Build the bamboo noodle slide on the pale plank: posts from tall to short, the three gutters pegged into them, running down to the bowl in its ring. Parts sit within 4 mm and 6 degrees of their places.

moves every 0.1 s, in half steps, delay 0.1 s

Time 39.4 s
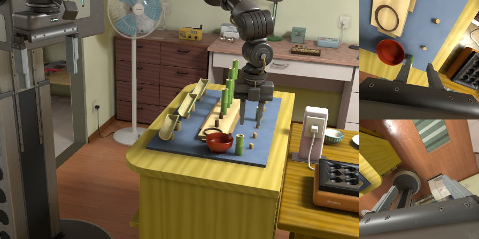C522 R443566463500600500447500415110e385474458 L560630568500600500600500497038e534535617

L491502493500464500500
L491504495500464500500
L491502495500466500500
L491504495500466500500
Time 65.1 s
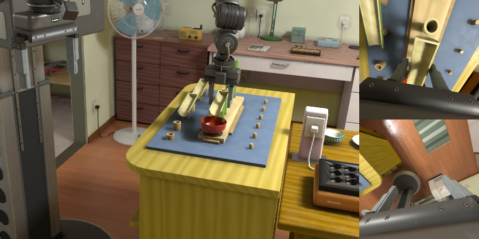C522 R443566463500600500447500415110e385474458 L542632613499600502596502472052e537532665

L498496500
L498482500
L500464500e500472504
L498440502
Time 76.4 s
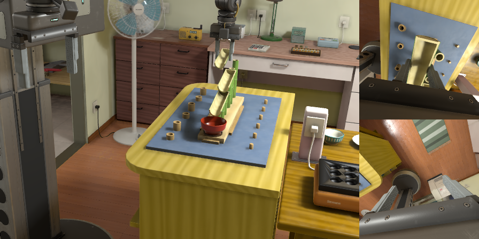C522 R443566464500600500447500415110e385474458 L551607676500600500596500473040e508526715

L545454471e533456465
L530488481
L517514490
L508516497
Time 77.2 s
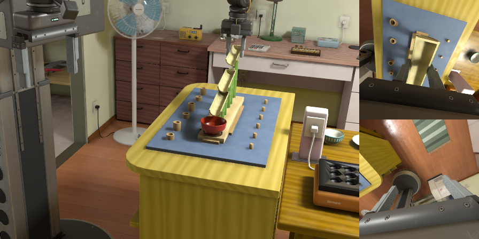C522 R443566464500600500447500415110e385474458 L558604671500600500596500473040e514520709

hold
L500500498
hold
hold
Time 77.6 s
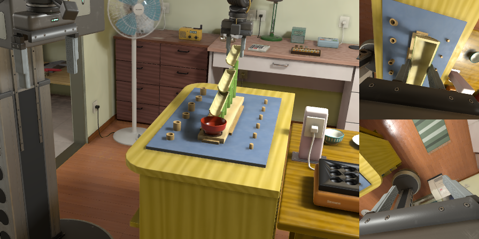C522 R443566463500600500447500415110e385474458 L558604671500600500596500473040e514520709

hold
L498500496508500497500
L497502494514502497500
L497508494512502497500
L498512498506500499500
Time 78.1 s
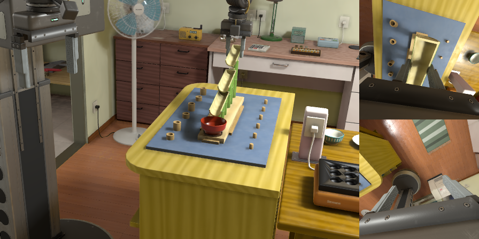C522 R443566463500600500447500415110e385474458 L558604670502600506596500472040e516519706

L500510500
L500504504
L501500506
L501500506
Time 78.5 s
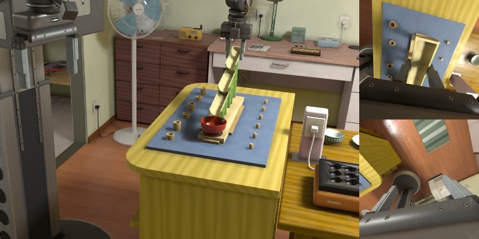C522 R443566463500600500447500415110e385474458 L558606670502600507596501472040e517520706

L500502504492500501500
L500506504486500503500
L500514504488500503500
L500520504496500502500
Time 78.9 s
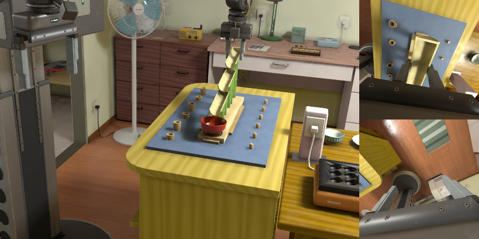C522 R443566463500600500447500415110e385474458 L558607671500600502596500472040e515521708

L498526504
L500528502
L498526504
hold
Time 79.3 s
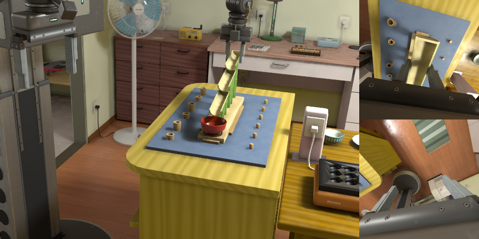C522 R443566463500600500447500415110e385474458 L558610671500600500596500472040e515522708

hold
hold
L500508502
L500502498500500502512
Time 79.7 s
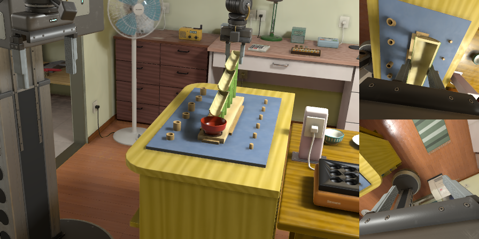C522 R443566463500600500447500415110e385474458 L558610671500600500596500472040e515522708

L500500498
hold
hold
L498496500
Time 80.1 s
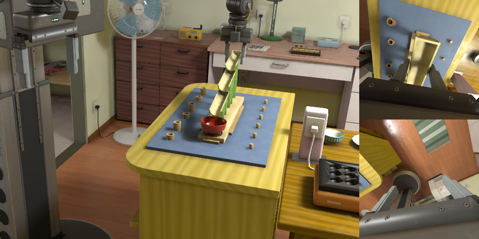C522 R443566463500600500447500415110e385474458 L558610671499600500596501472052e515522708

L500480500
L500464500
L498448502
L496436504e489470509
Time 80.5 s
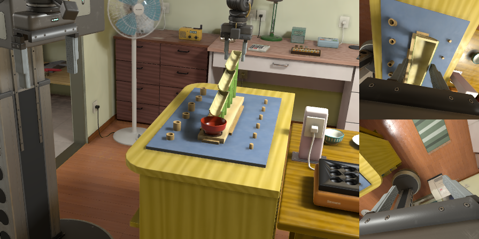C522 R443566463500600500447500415110e385474458 L558606671499600500596501472052e514521708

L493434509500500500520e487454507
L484444520e479452512
L484466522e479468514
L493488513
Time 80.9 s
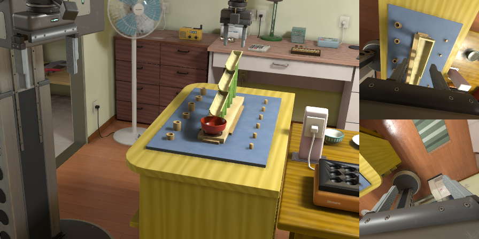C522 R443566463500600500447500415110e385474458 L556592674499600500596501472068e510512712

hold
hold
hold
hold
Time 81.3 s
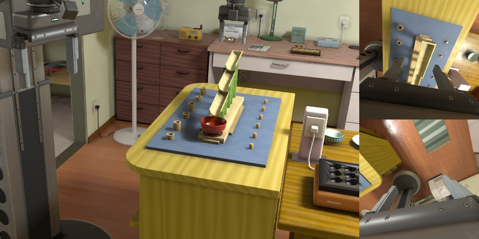C522 R443566463500600500447500415110e385474458 L556592675499600500596501472072e510512712

L494502479500498500460
L490508457500498498460
L489514433500500498460e525494471
L485518413500500500460e536486456
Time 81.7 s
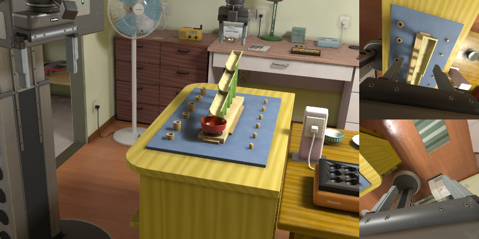C522 R443566464500600500447500415110e385474458 L554593669500600500596500473059e513511708

L482518403500500500460
L482518403500500500462e542490441
L482520403
L483524405498500498500
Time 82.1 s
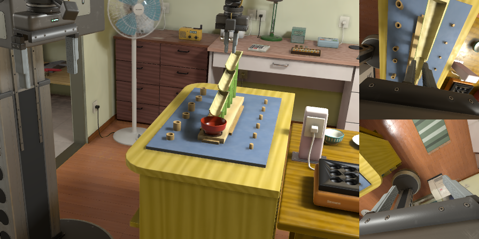C522 R443566463500600500447500415110e385474458 L551597651500600501596500473009e520508699

L486538425
L491556447e530530455
L495566472e521546474
L499568494e513554491
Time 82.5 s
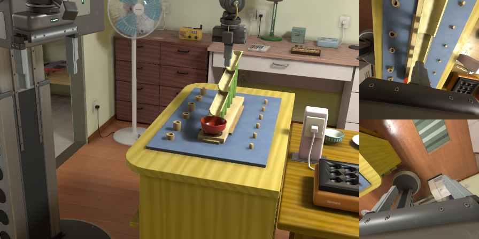C522 R443566463500600500447500415110e385474458 L548605634501600501596500473000e528510686

L502556502e508544495
L500542504e504530498
L498528500500500500500e504520496
L498518500502500500500e504516496
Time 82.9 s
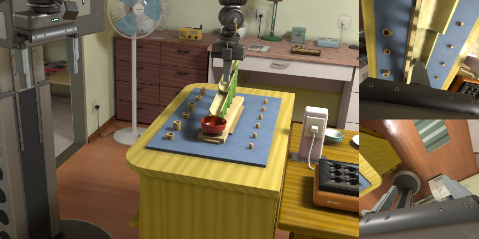C522 R443566464500600500447500415110e385474458 L548619634500600500596500473000e530520684

L500510502504500500500e503516494
L500508504506500499500e505510489
L501508506508500499500e507508485
L501510508508500499500
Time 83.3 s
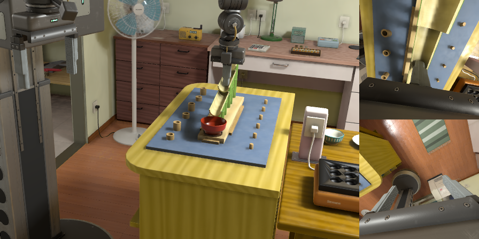C522 R443566463500600500447500415110e385474458 L548620634501600504596500473000e532522681

L501514508506500499500
L501516510508500501500
L501516510508498501500
L501520512506498501500
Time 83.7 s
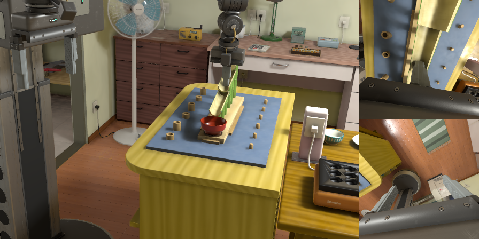C522 R443566463500600500447500415110e385474458 L548620634502600509596501473000e533522678

L501520512504500502500
hold
hold
L498514502488500503500
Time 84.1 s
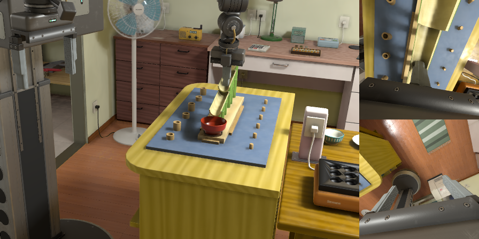C522 R443566463500600500447500415110e385474458 L548620634502599510596501473000e533522678

L498510496478500504500
L500500496482500504500
L500488496494500501500
L500474496
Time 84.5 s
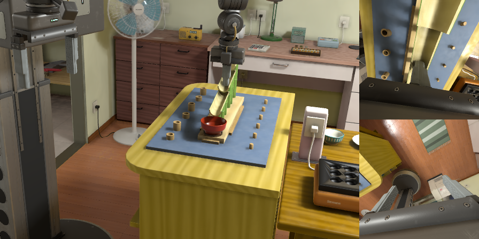C522 R443566464500600500447500415110e385474458 L548620634500600500596500473000e530523684

L498458496500500500540
L496440500500500500540
L492428505500500500540e489462513
L475430513500500500540e484462522
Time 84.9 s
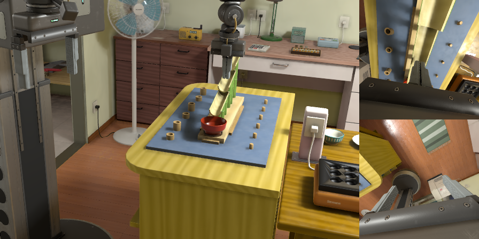C522 R443566463500600500447500415110e385474458 L547612633501600500596499473008e529519686

L458438522500500500540e477466530
L442452528500500502532e472470541
L437464530
L446474525
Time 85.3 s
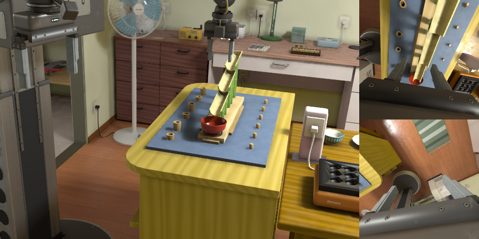C522 R443566463500600500447500415110e385474458 L539598637501600500596499473066e524512693

L464484520
L483494510
hold
L500500498
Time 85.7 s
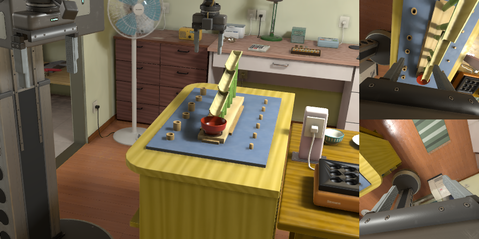C522 R443566464500600500447500415110e385474458 L531594641500600500596500473069e521512699

hold
hold
hold
hold
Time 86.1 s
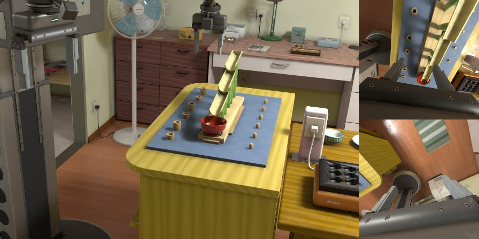C522 R443566463500600500447500415110e385474458 L531594641500600500596500473069e521512699

hold
hold
hold
hold
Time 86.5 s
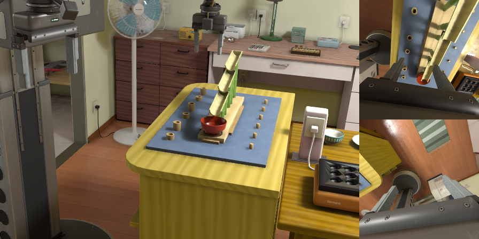C522 R443566463500600500447500415110e385474458 L531594641500600500596500473069e521512699

hold
hold
hold
hold
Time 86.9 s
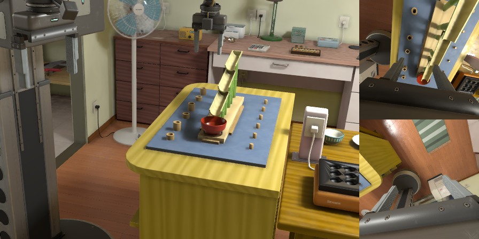C522 R443566463500600500447500415110e385474458 L531594641500600500596500473069e521512699

done
